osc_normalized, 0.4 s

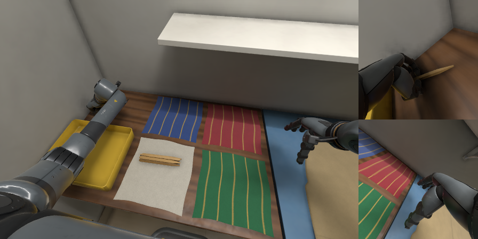R 461 -294 187, 0 0 -100, 100 -1 0, 96, tips 17 -13 122, 29 106 123, 6 107 125, -18 107 121. L 601 516 -1, 2 -2 -100, -6 -100 2, 0, tips 17 -33 107, 25 -57 108, 6 -44 67, -13 -41 59. Base. Head 11 50. Camera 125 15 628, 62 13 -77, 20 -98 0

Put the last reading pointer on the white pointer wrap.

[0.000, 0.000, 0.000, 0.000, 0.000, 0.000, -1.00, 0.000, 0.000, 0.000, 0.000, 0.000, 0.000, 0.000, 0.000, 0.000, 0.000, 0.000, 0.000, -0.005, -0.004, 0.076, 0.000, 0.000, 0.000, 1.00, 0.000, 0.000, 0.000, 0.000, 0.000, 0.000, 0.000, -0.007, -0.011, 0.000, 0.000, 0.000, 0.000, 0.000, 0.000, 0.000, 0.000]
